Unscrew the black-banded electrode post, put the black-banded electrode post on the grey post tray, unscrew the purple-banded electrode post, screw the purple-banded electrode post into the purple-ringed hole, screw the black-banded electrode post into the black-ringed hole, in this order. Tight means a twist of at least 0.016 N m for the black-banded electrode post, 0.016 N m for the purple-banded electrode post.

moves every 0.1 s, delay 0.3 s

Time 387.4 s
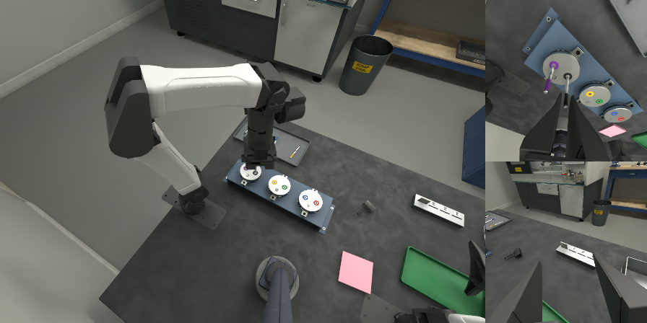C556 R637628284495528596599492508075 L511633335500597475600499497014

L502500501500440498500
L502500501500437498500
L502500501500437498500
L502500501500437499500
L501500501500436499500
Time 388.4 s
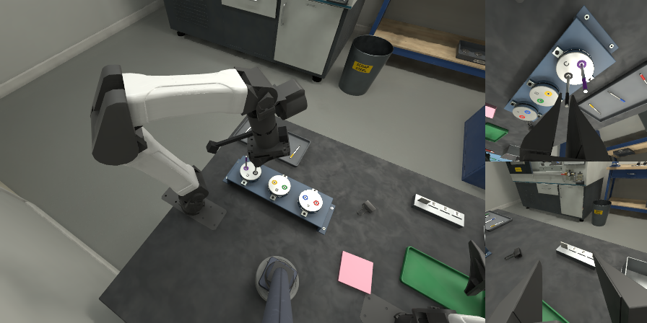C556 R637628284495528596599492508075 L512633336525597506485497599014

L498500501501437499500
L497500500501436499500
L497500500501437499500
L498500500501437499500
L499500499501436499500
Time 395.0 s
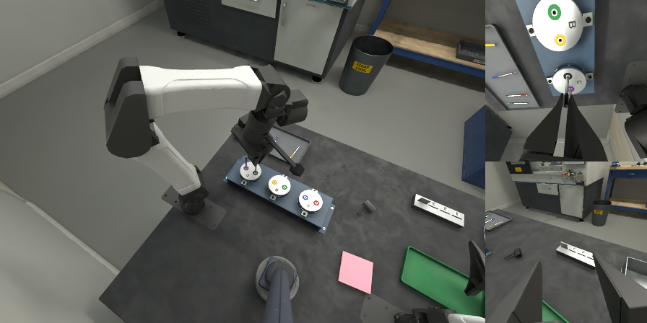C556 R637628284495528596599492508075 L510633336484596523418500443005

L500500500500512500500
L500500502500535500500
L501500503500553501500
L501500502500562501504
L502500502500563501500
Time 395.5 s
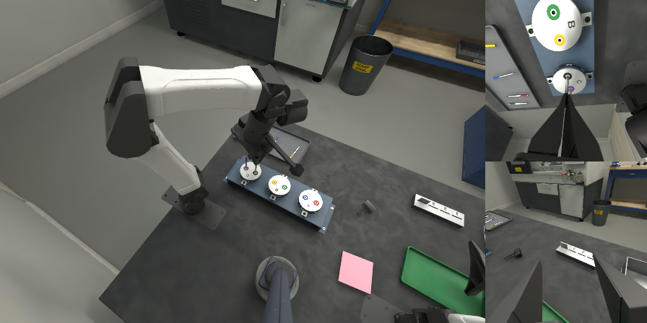C556 R637628284495528596599492508075 L510633336488596525409500459004

L503500502500564501500
L503500501500564501500
L503500501500564501500
L503500501500564501500
L503500500500565501500
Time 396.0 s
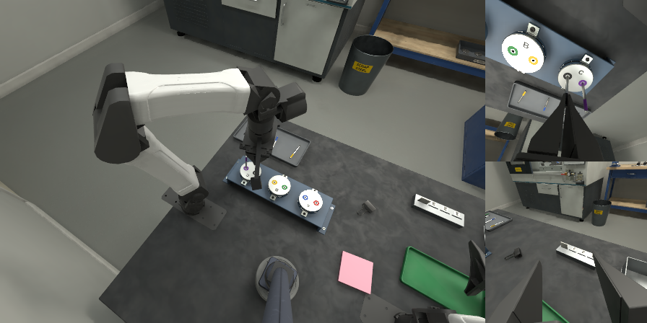C556 R637628284495528596599492508075 L511633337511596525412498548004

L503500499500564501500
L503500499500564500500
L503500499500563500500
L502500498500564500500
L502500498499564500500
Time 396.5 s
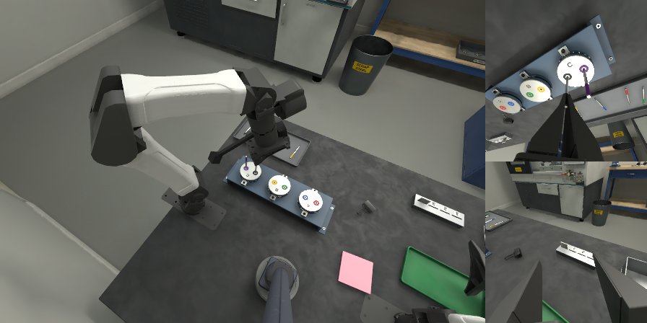C556 R637628284495528596599492508075 L511633337525597503498497600004

L501500497499564501500
L500500497499564500500
L499500497499564500500
L499500497499551500500
L499500498499529500500
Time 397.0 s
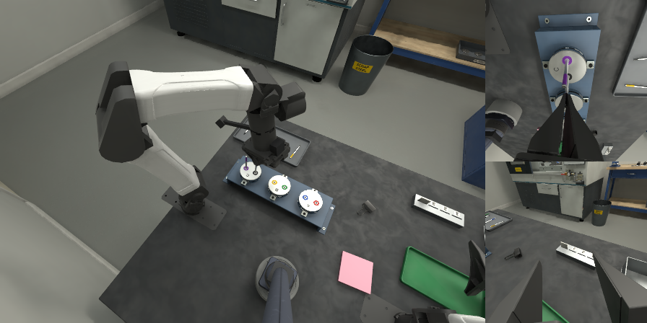C556 R637628284495528596599492508075 L512634336511597479591498541004

hold
hold
L501499499499500500510
hold
hold
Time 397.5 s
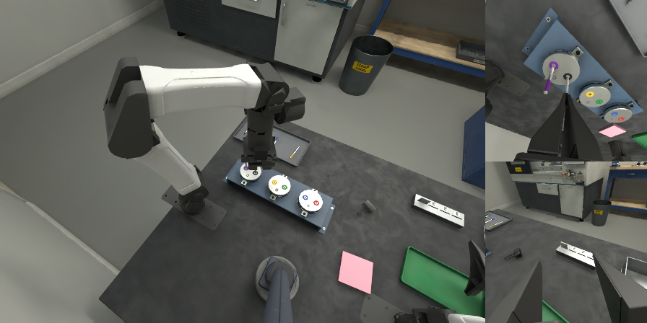C556 R637628284495528596599492508075 L511634335500597475600499496004

L500500499
L500500499500496500500
L501500499500476500500
L502500500500454499500
L502500501499441498500
L502500501499437498500
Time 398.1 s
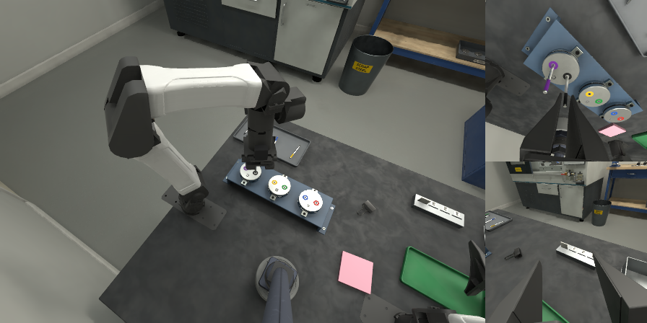C556 R637628284495528596599492508075 L511633335503597476600499507014

L502500500499437499500
L501500501500437499500
L501500502500437499500
L501500502501437498500
L500500502501437498500
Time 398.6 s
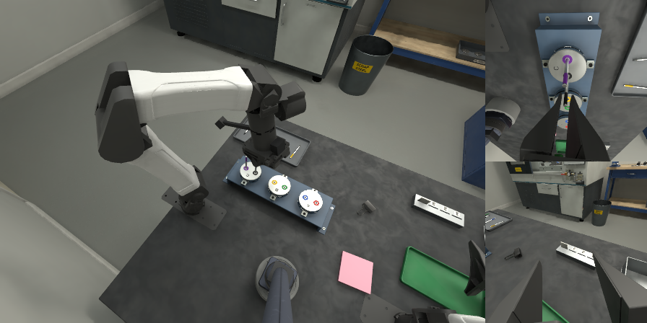C556 R637628284495528596599492508075 L512633336522597488556498583014

L499500501500436498500
L499500501500436498500
L498500501501436499500
L497500501501437499500
L497500500501437499500
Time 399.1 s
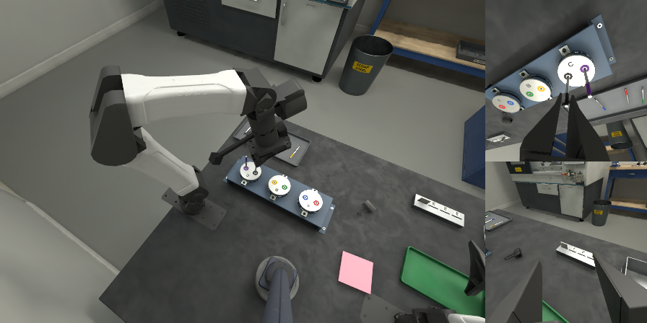C556 R637628284495528596599492508075 L511633336523596514456497590014

L498500500501437499500
L498500500501437499500
L498500500501436499500
L498500499500440499496
L499500500501460500500
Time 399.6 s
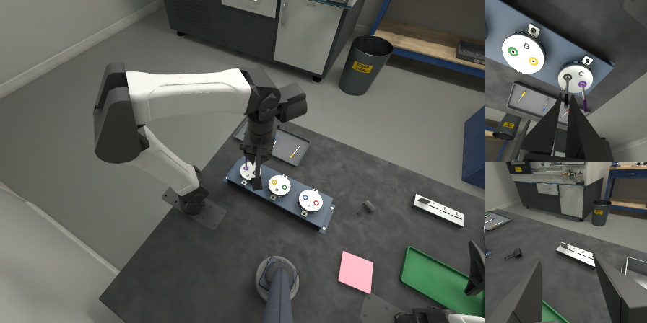C556 R637628284495528596599492508075 L511634336501596528400498508014

L499499500501482500497
hold
L500499500500499500497
hold
L500500500500504500500
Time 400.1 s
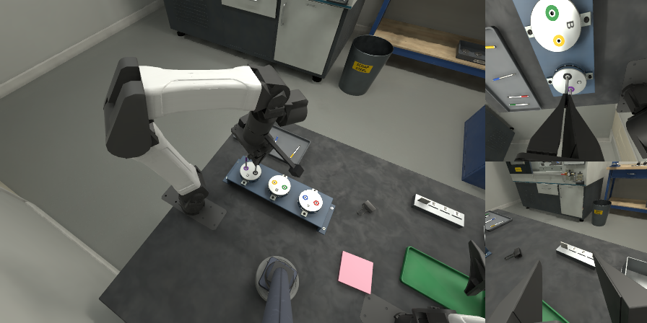C556 R637628284495528596599492508075 L510634336484596523417500444005

L500500502500523500504
L500500503500545501500
L500500502500559501500
L501500502500562501500
L502500502500563501500
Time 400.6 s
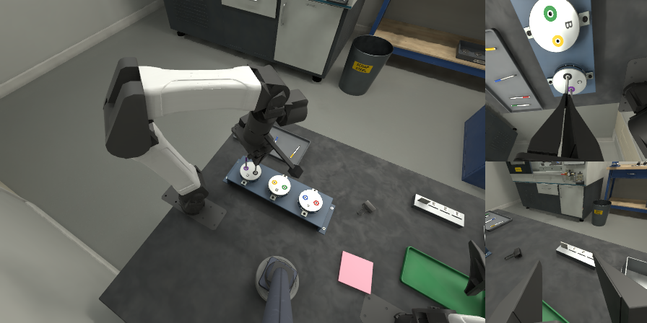C556 R637628284495528596599492508075 L510634336491596526405499468004

L503500502500564501500
L503500502500565501500
L503500501500564501500
L503500501500563501500
L503500500500563500500
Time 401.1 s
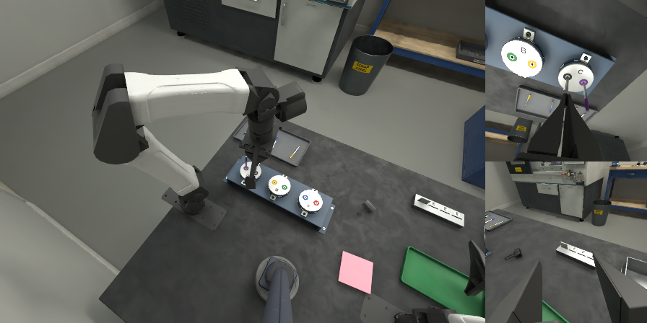C556 R637628284495528596599492508075 L511634337516596522425498566004

L503500499500564500500
L503500499500564500500
L503500498500564500500
L502500498500564500500
L501500497499564500500
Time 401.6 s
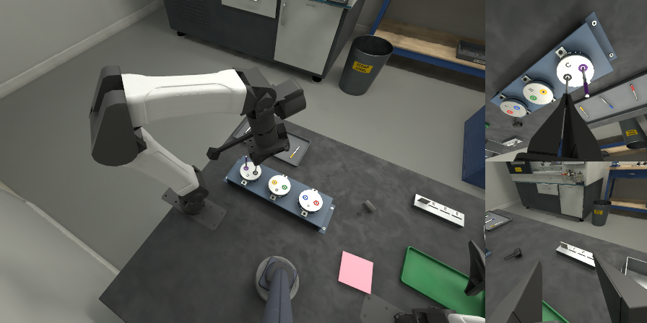C556 R637628284495528596599492508075 L511634336525597497519498598004

L501499497499564500500
L500499497499564500500
L499499497499561500500
L499499497499540500500
L500499498499518500500
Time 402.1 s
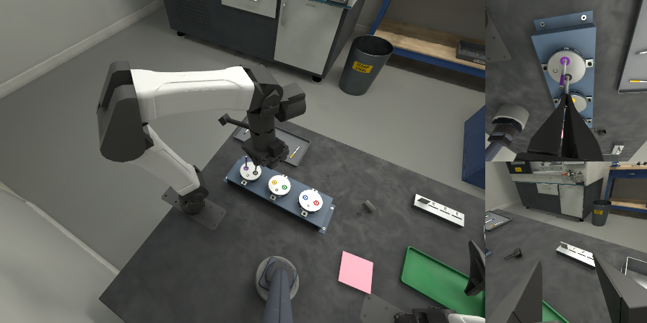C556 R637628284495528596599492508075 L512634336511597479591498542004

hold
hold
L501499499499500500510
hold
hold
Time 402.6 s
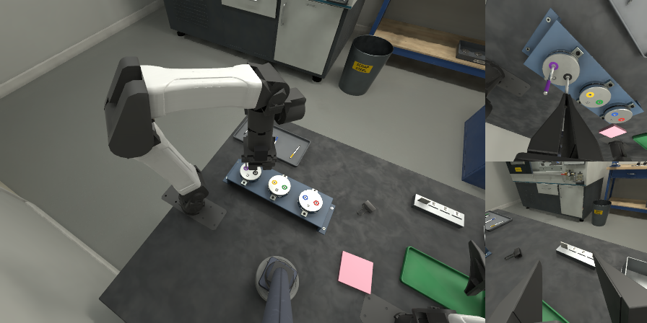C556 R637628284495528596599492508075 L511634335500597476600499496004

hold
L500500498499496500500
L501500499500476499500
L502500500500454499500
L502500501500441498500
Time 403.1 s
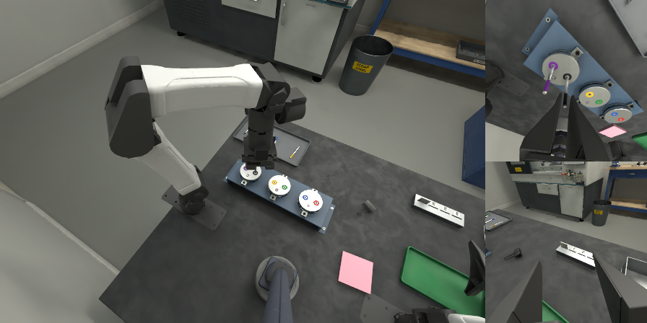C556 R637628284495528596599492508075 L511634335500597475600499497014

L502500501500438498500
L502500501500437498500
L502500501500436499500
L501500501500436498500
L500500501500437498500
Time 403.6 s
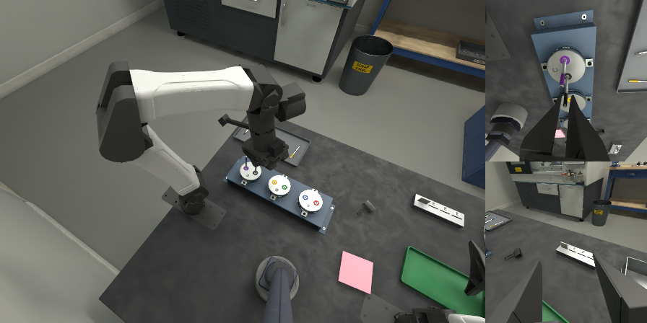C556 R637628284495528596599492508075 L512634336521597486565497576014

L499500502500438498500
L499500502500437498500
L499499501500436498500
L499500501501437499500
L498500501501437499500
